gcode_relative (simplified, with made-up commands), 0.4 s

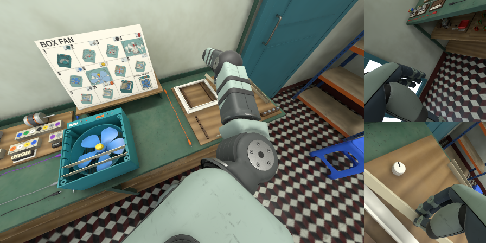R 445 -667 76, 7 18 -98, -31 -93 -20, 0, tips 12 35 103, 20 42 105, 5 44 104, -8 34 49. L 141 588 170, 0 0 -100, -63 -78 0, 81, tips 13 10 103, 18 -89 104, 3 -89 105, -11 -90 102. Base. Head -43 57. Camera 105 -48 639, 40 -37 -84, -68 -74 0

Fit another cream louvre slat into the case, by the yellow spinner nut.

T1 G91 G1 X-13.9 Y84.3 Z17.9 A-1.3 B0.0 C11.1 S0.0
T1 M100 (index) 0.1 -0.9 -1.0
T1 M100 (ring) 0.0 1.1 -0.9
